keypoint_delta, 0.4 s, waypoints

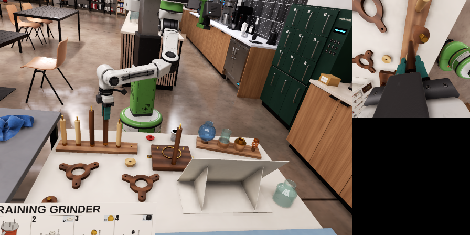R -275 608 1074, 0 100 0, -51 0 86, 25. Base. Camera 818, 7 47 88, 99 -15 0

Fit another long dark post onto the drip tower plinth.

R521460534490499523509499475 B500500500
